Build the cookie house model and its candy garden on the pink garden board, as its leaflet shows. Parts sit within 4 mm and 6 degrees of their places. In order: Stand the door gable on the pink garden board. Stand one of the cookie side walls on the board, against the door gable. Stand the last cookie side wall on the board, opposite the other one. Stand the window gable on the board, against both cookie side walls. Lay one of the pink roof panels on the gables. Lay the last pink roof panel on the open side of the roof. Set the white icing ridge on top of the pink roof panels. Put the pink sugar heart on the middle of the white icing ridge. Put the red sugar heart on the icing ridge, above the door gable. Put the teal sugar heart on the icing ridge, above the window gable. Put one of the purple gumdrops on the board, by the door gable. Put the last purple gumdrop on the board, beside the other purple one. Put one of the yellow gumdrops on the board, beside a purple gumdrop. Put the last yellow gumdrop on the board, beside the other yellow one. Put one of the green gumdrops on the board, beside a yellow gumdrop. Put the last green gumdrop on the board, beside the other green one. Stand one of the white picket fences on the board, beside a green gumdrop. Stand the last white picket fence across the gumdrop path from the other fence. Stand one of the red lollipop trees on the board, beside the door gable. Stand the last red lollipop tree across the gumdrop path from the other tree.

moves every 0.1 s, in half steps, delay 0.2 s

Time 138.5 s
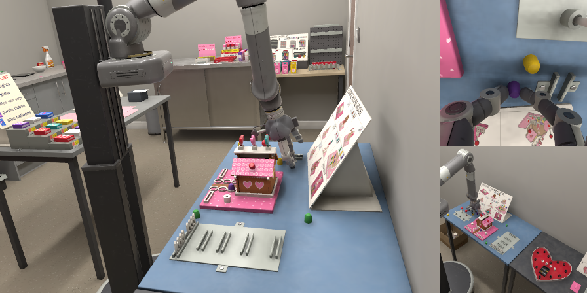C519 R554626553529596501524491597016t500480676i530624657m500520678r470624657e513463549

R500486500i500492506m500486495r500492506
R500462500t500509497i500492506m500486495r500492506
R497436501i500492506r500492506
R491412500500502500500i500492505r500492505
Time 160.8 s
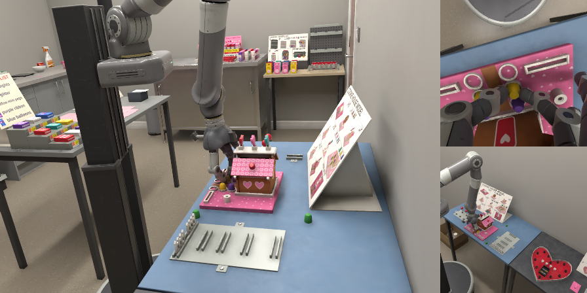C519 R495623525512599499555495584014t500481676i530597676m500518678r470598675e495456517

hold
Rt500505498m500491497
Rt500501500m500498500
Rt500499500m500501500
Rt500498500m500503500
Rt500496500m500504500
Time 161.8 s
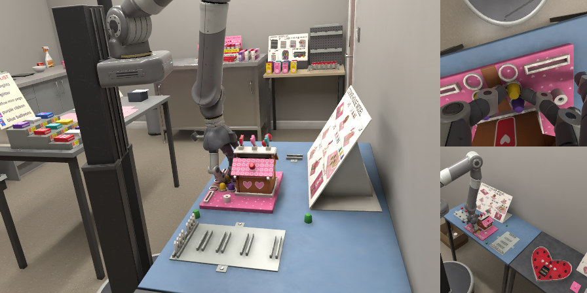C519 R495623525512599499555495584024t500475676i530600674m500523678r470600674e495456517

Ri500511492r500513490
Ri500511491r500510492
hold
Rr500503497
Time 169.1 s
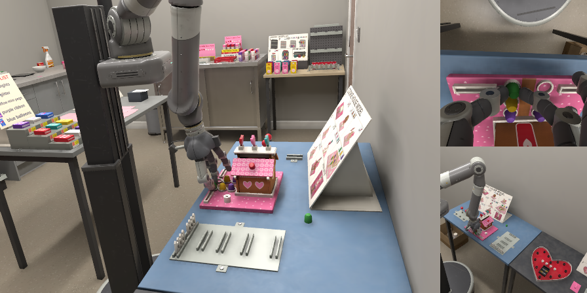C519 R484623513519598504525491596013t500481675i530594677m500517678r470594677e479457499

Rt500497500m500502500
Rt500496500m500503500
Rt500494500i500502499m500504499r500502499
Rt500492501i500515492m500505500r500516491
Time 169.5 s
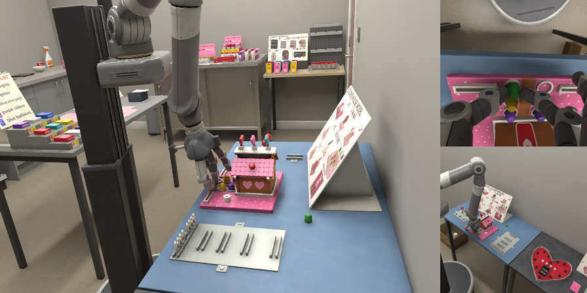C519 R484622513520598504525491596018t500480675i530594677m500521678r470594677e479457499

Rt500491501i500520489r500523487
Rt500490502i500522486r500523486
Rt500490502i500516489r500515489
Rt500490502i500511492
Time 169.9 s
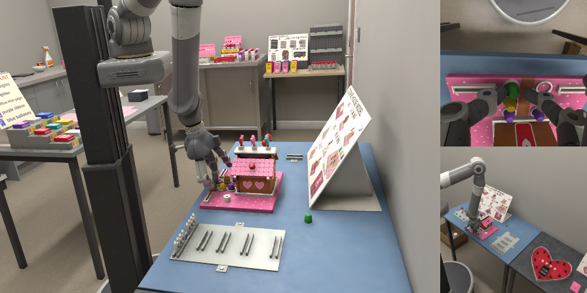C519 R484622514519598505525491596024t500477674i530613666m500525678r470616664e479457499

Rt500489503i500506495r500505496
Rt500489503r500505496
Rt500489503i500502498
Rt500488503
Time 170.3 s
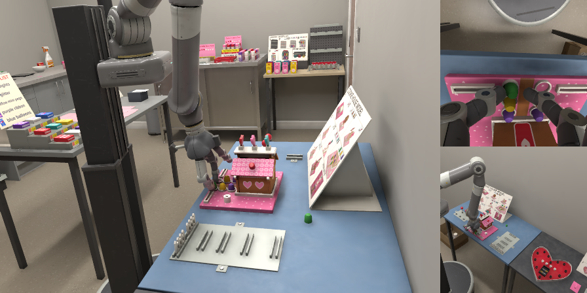C519 R484622514519598505525491596026t500476674i530622659m500525678r470623658e479457500

R499498493i500503497r500502498
R497478492t500487504
R497452488497498501500
R507428481499496502500t500494502
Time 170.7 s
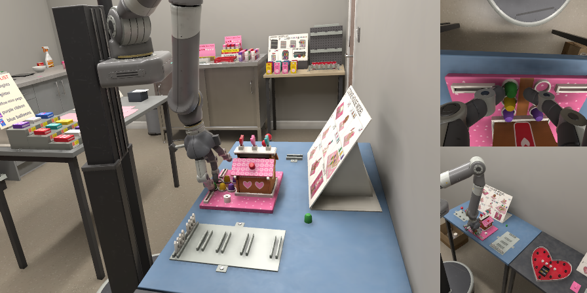C519 R484620514519598504525491596031t500471676i530622659m500525678r470623659e477454500

R519410474501492503500t500505499i500504496
R528406460502490505500t500508498
R535412450502490505500
R548422441500490504500e404460493
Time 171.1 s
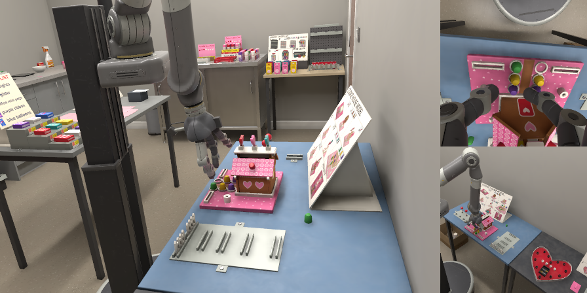C519 R489600506516599505519492598032t500470677i530622659m500525678r470623659e462436505

R562432438500490504500e435482492
R575444438500490504500
R582456434500490504500
R583468435500490504500
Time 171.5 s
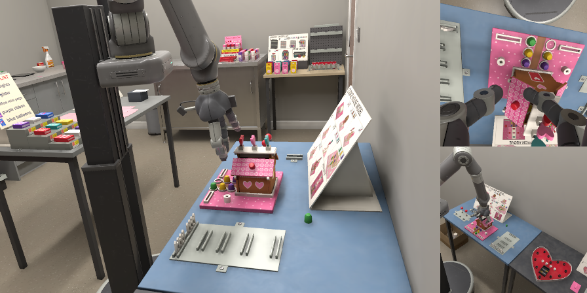C519 R500587494513599505512493599030t500472676i530622659m500525678r470623659e447431503

R587478437500488504500
R591490439500488504500
R591504439497488505500
R590522440497486505500
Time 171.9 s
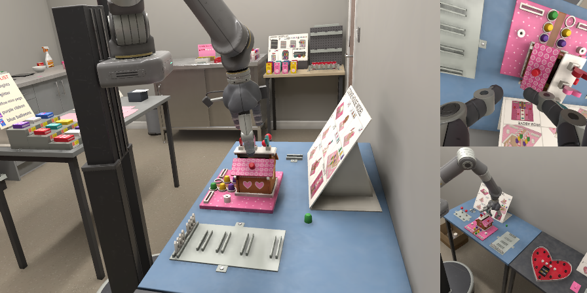C519 R522582478508599507502493600030t500472676i530622659m500525678r470623659e452439498

R585538445497486505500
R578556451496486505500
R570570460496486505500
R556584469496488505500
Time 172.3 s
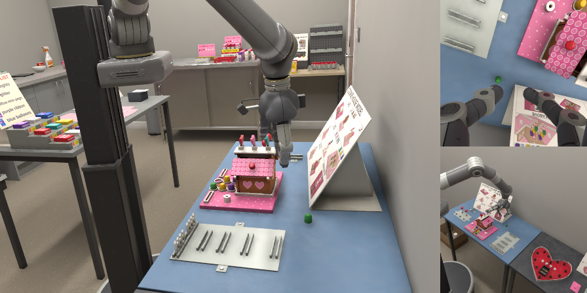C519 R540591467502600507492493599030t500472676i530622659m500525678r470623659e467456492

R542594476495492502500
R527598484496494500500
R513592491
R506570496
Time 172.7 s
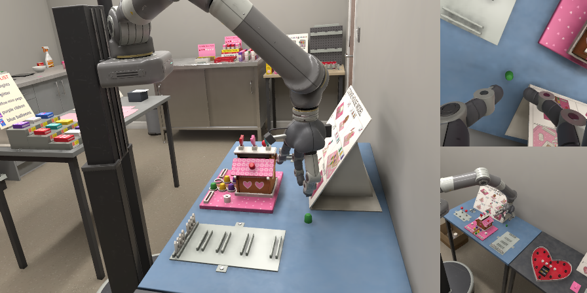C519 R548609462499600506486494599030t500472676i530622659m500525678r470623659e479478490

R501546498
R500522500
R499508502
R500500500
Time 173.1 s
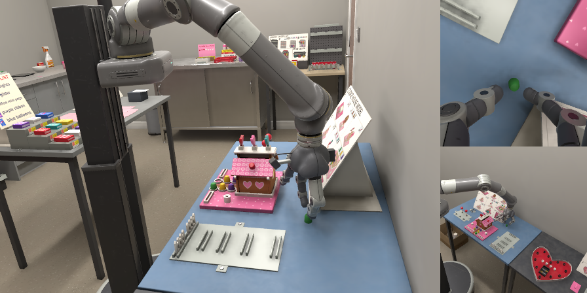C519 R549621462499600505486495599030t500472676i530622659m500525678r470623659e482487490

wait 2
R499502502
R500510504
R501520507502498501500
R502526505
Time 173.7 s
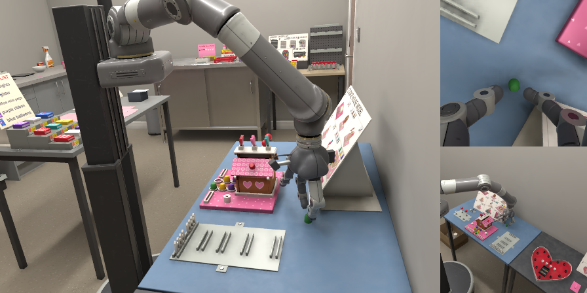C519 R549622462500600505486495599030t500472676i530622659m500525678r470623659e482487490

R502524501
R500514500
hold
hold
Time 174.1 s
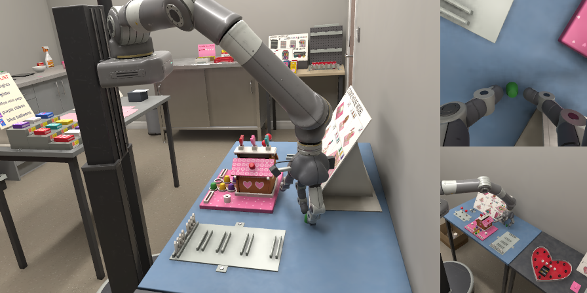C519 R549626463499600505485494599030t500472676i530622659m500525678r470623659e483492491

R500500500t500505500i500503498m500496500r500502498
Rt500506500m500495500
Rt500506500m500495500
Rt500506500m500495500
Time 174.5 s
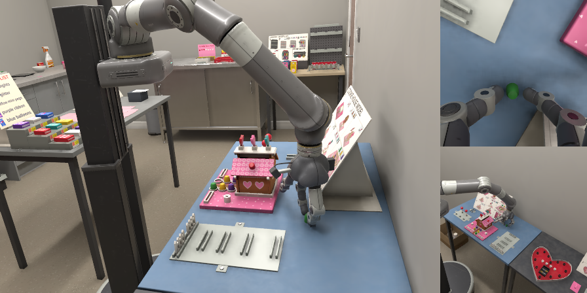C519 R549626463499600505485495599024t500475676i530623658m500522678r470622659e483492491

Rt500506500m500495500
Rt500506500m500495500
Rt500503499i500499501m500495498r500502498
Rt500506497i500494505m500489495r500499501
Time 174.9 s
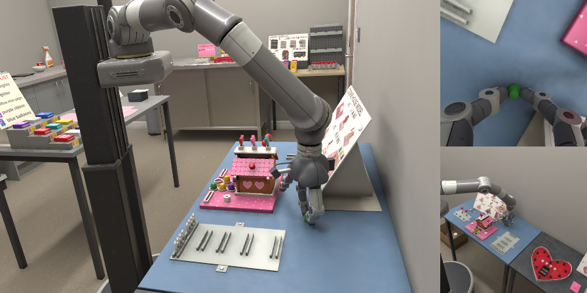C519 R549626463499600505485495599016t500480677i530625657m500519679r470622660e483491490

R500496500t500509495i500493506m500484493r500495504
R500476500i500492506m500485494r500492506
R499452502t500510496i500492506m500485494r500491507
R496426503i500492506r500492506
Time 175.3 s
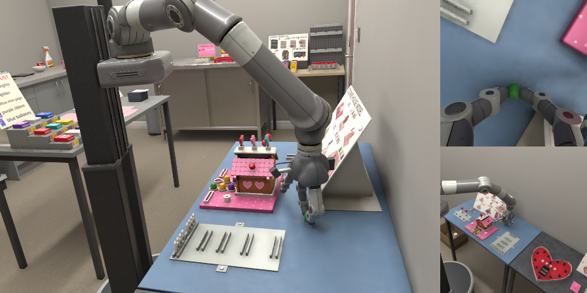C519 R549624463499600505485495599014t500480676i530618662m500518678r470617664e483490490

R494408504i500492505r500492505e478428501
R490398507i500492505r500496502e472422502
R485398513502502501500i500492505r500497502
R476402522i500492505r500494503
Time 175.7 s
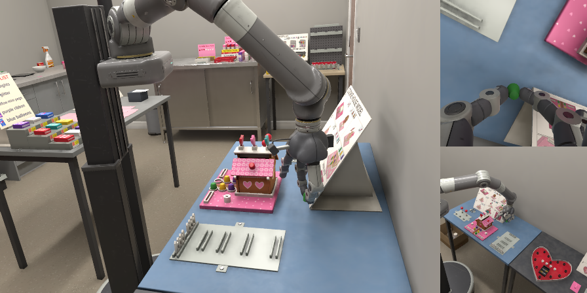C519 R548602464500600505485495599014t500481675i530607670m500518678r470607670e478474491

R464410530501502503500i500492505
R452424541501504503500i500493504r500496502
R441442550502504501500r500496502
R433460559502504501500
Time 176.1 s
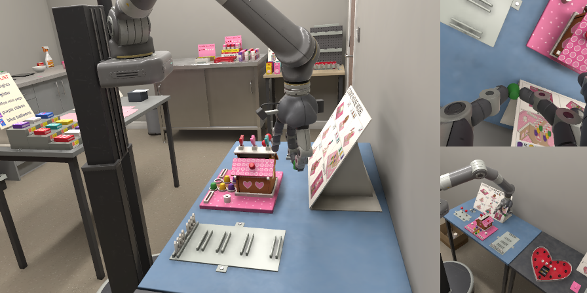C519 R539584472500600504487496599014t500481675i530598675m500518678r470601673e470454495

R424472564502504501500
R421482565502504501500r500497501
R420488566
R421496565
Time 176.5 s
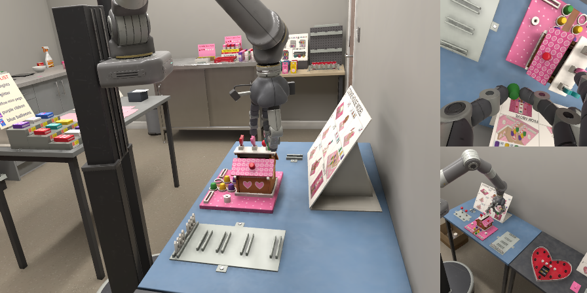C519 R522578486500600504490496599014t500481675i530597676m500518678r470597675e459438502

R421506565501502503500r500498501
R425518566
R432530570502502501500
R439540573502502501500
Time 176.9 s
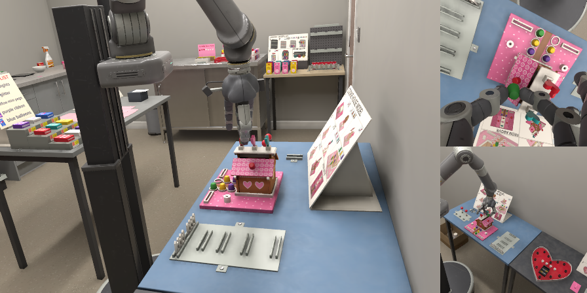C519 R507580498500600504491496600014t500481675i530597676m500518678r470595676e454429509

R448550573502502501500
R459558569502502501500
R465562565499504502500e575524520
R473562553e588530528
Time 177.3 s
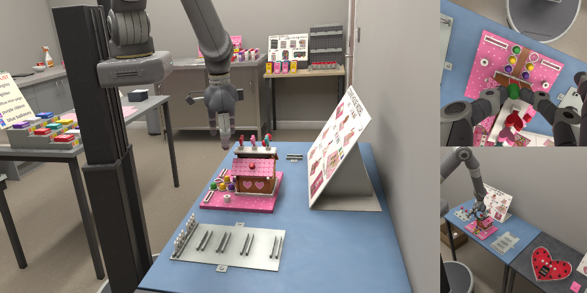C519 R495591514500600505493495600014t500481675i530597676m500518678r470595677e461429512

R480560539500502500500e596536540
R483560532
R488568525500502500500e604560551
R492574518e598574541
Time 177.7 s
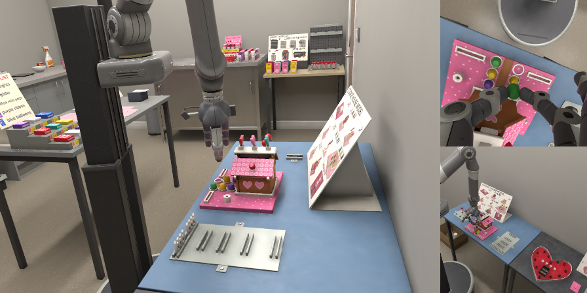C519 R489607525500600506495494600014t500481675i530597676m500518678r470595677e482437521

R494566508
R496546503
R498522499
R498506499
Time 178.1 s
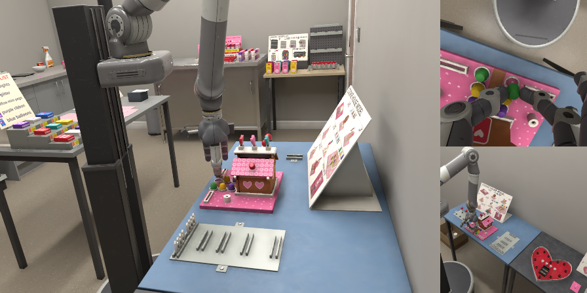C519 R488619527500600506496494600014t500481675i530597676m500518678r470595677e499452527

hold
hold
hold
R500502500502500501500
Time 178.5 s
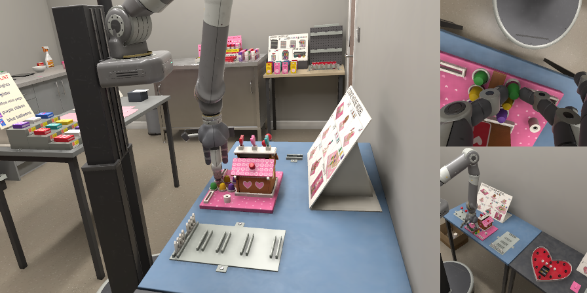C519 R488620527500600505496495600014t500481675i530597676m500518678r470595677e499453527

R501504498504498500500
R501508498
R501510498500500500500
R499512502
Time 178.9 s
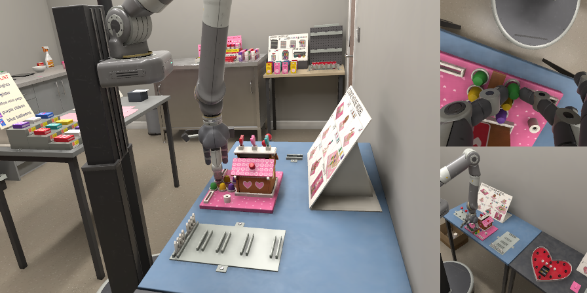C519 R488621526500600507495493600014t500481675i530597676m500518678r470595677e498454524

R499510502
R498506499
hold
hold
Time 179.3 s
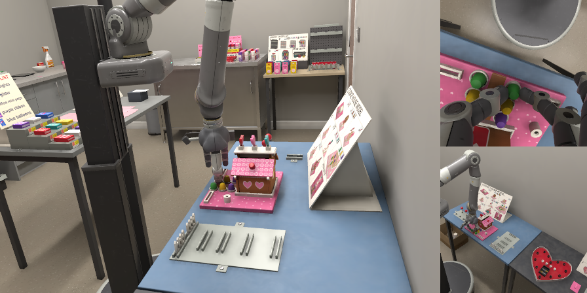C519 R488623526499600507495493600014t500481675i530597676m500518678r470595677e500456525

Rt500509497
Rt500504499m500493498
Rt500499500m500501500
Rt500498500m500502500
Rt500497500m500503500
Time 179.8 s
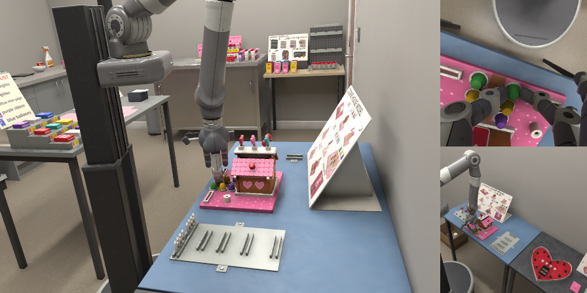C519 R488623526499600507495493600017t500479676i530597676m500519678r470595677e500456525

Rt500496500m500503500
Rt500495500i500509495m500505500r500510495
Ri500516491m500506500r500517491
Ri500516490m500506500r500519489
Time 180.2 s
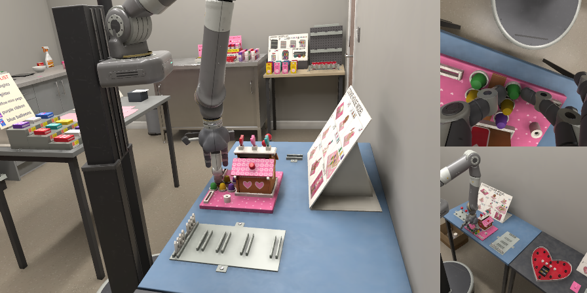C519 R488623526499600507495493600023t500475676i530601674m500522678r470600674e500456525

Ri500514490m500506501r500516489
Rt500499500i500511492r500512491
Ri500510492r500510492
Ri500507494m500506502
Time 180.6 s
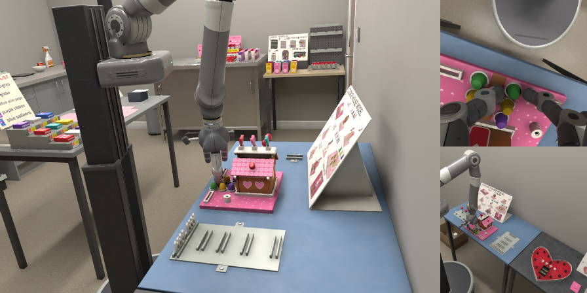C519 R488623526500600507495493600027t500473676i530619662m500524677r470620661e500456525

Rr500503497
hold
Ri500501499m500506502r500501499
R499486502r500504496
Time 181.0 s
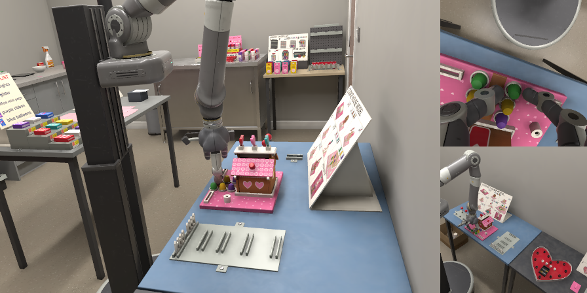C519 R488623526500600507495493600028t500473676i530624657m500524677r470622660e500456525

R499466502m500507502
R500456500m500501501r500504496
R501458498m500497499r500504496
R500472500m500496499r500503497
